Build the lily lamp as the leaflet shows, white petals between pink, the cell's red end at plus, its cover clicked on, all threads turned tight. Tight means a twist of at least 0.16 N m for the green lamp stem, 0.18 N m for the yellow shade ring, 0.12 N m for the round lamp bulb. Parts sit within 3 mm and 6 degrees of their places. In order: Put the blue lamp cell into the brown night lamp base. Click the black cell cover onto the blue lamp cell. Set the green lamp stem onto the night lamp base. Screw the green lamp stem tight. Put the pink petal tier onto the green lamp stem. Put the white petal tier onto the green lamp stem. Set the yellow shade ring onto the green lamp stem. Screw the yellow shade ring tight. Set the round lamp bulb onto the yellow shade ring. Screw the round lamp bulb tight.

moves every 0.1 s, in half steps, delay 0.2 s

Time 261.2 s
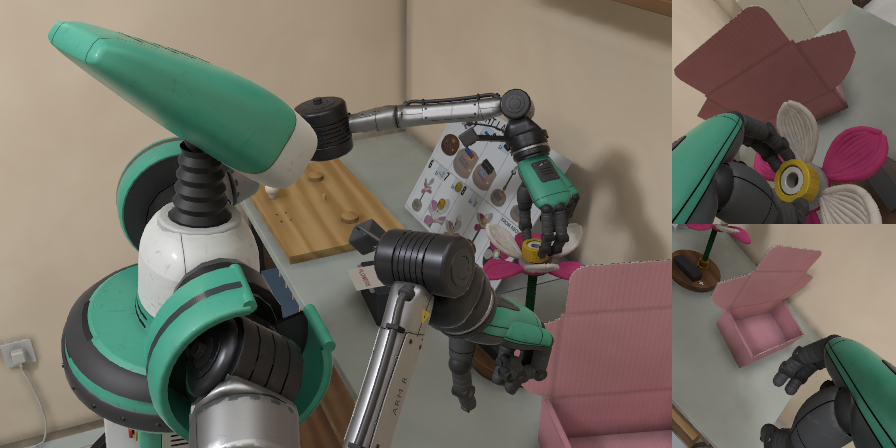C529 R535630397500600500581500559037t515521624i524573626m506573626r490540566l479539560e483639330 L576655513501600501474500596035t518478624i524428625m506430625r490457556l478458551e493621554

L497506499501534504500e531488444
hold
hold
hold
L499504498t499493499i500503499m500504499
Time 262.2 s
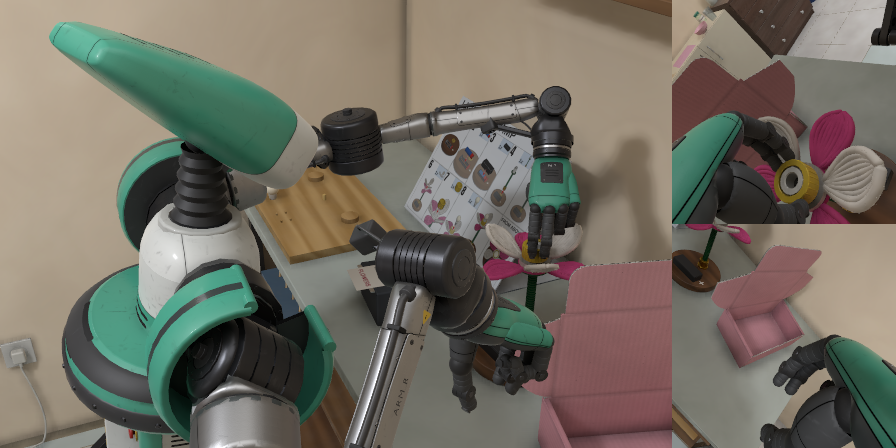C529 R535630397500600500581500559037t515521624i524573626m506573626r490540566l479539560e484640330 L576655513501600500519500598037t517480624i524427625m506429626r490457556l478458551e503619538

L498500501500452500500t499506500i500496500m500494500r500500503l500501503
L498498501500428500500t499505500r500501504e442500587
L501496502498408501500t499503500r500502507l501502506
L501496502498398501500t499500500
L501496502499394498500r500500503l500500503e431468561
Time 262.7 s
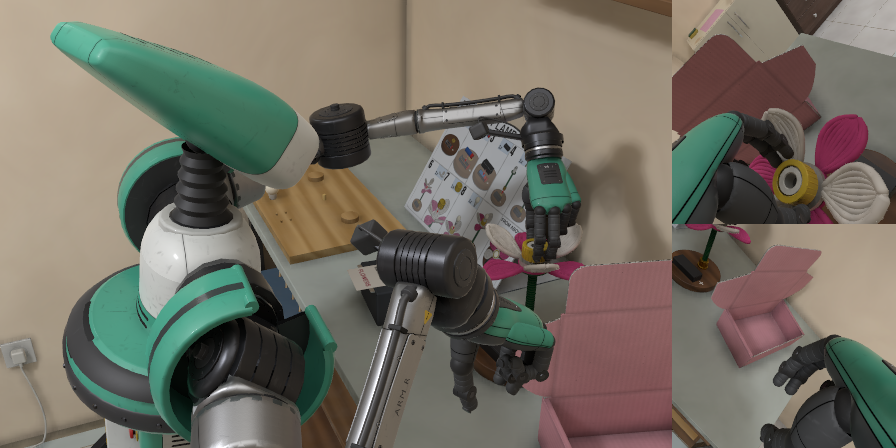C529 R535630397500600500581500559037t515521624i524573626m506573626r490540566l479539560e484640330 L576656513500600501489499599048t516485625i524422625m506422626r490458558l478459553e496620550

L500496500499392498500r500500502l500500502
L499496498499394498500r500500502l500500502
L499500498497396499500
L499498498499398498500r500500502e490446491
L500498500500398500500l500500501
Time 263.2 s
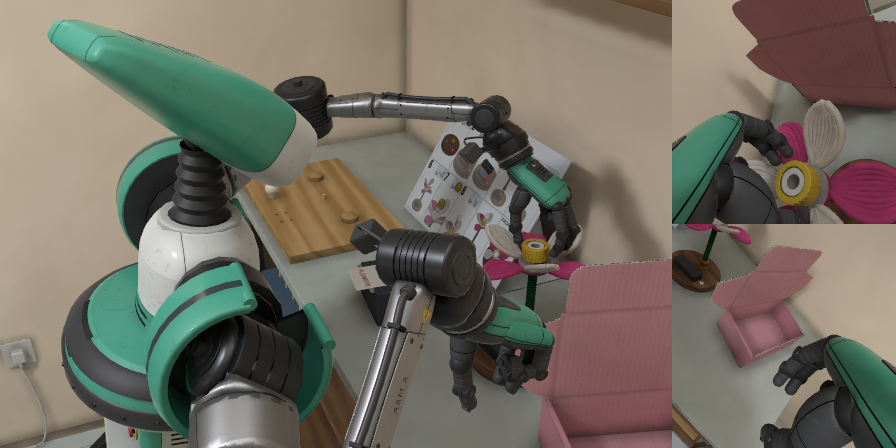C529 R535630397500600500581500559037t515521624i524573626m506573626r490540566l479539560e483639330 L576656513499600501415499553049t515485625i524421625m506421626r490459564l479460558e481612563

L500498500500396500500e524448460
L502498499503394501500
L500498500503392501500
L500498500503392501500e556474425
L500498500503392501500
